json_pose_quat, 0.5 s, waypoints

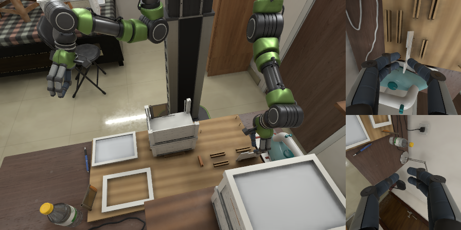R 324 -564 387, 71 -35 -60, 64 -1 77, 17, tips 0 -18 145, 12 16 146, -12 16 147. L 557 125 140, 24 0 -97, -97 1 -24, 15, tips 0 17 145, 12 -15 146, -12 -15 146. Base. Camera 833 -278 842, -59 12 -80, 21 98 -1
{"right": {"position": [0.324, -0.564, 0.387], "rotation": [0.408, 0.687, 0.574, 0.180], "gripper": 0.017, "thumb": [0.000, -0.018, 0.145], "index": [0.012, 0.016, 0.146], "middle": [-0.012, 0.016, 0.147]}, "left": {"position": [0.557, 0.125, 0.140], "rotation": [0.087, -0.698, 0.705, -0.087], "gripper": 0.015, "thumb": [0.000, 0.017, 0.145], "index": [0.012, -0.015, 0.146], "middle": [-0.012, -0.015, 0.146]}, "base": [0.000, 0.000, 0.000]}

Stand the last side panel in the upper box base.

{"right": {"index": [0.012, 0.017, 0.146], "middle": [-0.012, 0.017, 0.147]}, "left": {"position": [0.556, 0.124, 0.090], "rotation": [0.086, -0.697, 0.706, -0.086], "index": [0.012, -0.016, 0.146]}}
